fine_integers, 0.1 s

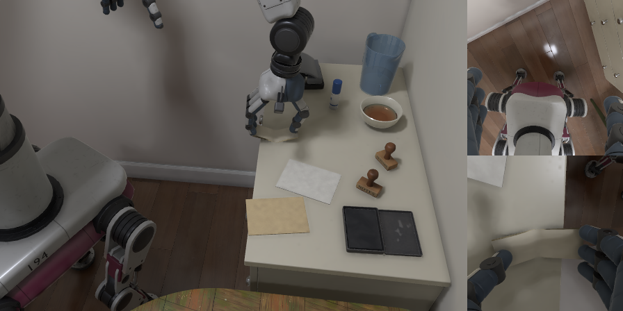R 466 -409 36, -6 9 -99, -53 84 11, 72, tips 0 -46 145, 23 44 147, 0 44 147, -23 44 147. L 459 -17 194, 0 0 -100, 0 -100 0, 126, tips 0 76 145, 23 -74 147, 0 -74 147, -23 -74 147. Camera -167 -784 694, 55 43 -72, 59 -80 -3
46601,-40870,3633,8660,-29784,-1587,7221,0,-4587,14491,2303,4432,14662,0,4404,14671,-2303,4437,14664,45947,-1749,19353,-31416,-11,6,12610,0,7575,14486,2303,-7407,14654,0,-7407,14654,-2303,-7407,14654

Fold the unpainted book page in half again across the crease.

46739,-41221,2137,8620,-29642,-2088,6825,0,-4387,14491,2303,4183,14665,0,4305,14671,-2303,4195,14667,45963,-1741,19340,-31412,-12,10,12610,0,7575,14486,2303,-7407,14654,0,-7407,14654,-2303,-7407,14654
